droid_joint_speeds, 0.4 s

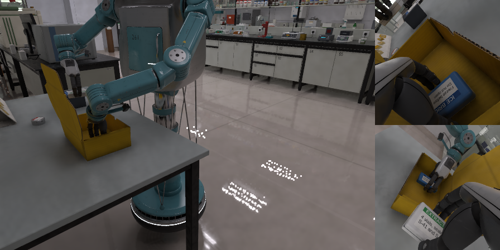R joints 22 55 -34 128 59 -64 -6, 364 -183 952, 0 0 -100, 56 83 0, 47, tips 15 12 124, 21 73 125, 4 73 125. L joints 54 12 -65 52 88 -69 -84, 465 43 821, 0 0 -100, 32 95 0, 73, tips 15 -3 125, 21 -91 126, 4 -91 126. Torso joints 383. Base. Camera 994 749 1247, -78 -47 -41, -52 86 -1

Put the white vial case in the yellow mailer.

[0.02, -0.02, -0.01, -0.01, 0.00, -0.01, -0.01, 0.67, 0.000, 0.000, 0.000, 0.000, 0.000, 0.000, 0.000, 0.000, 0.000, 0.09, 0.19, 0.04, 0.50, -0.02, -0.15, 0.39, 0.24, 0.000, 0.000, 0.000, 0.000, 0.000, 0.000, 0.000, 0.000, 0.000, 0.000, 0.000, 0.000, 0.000]
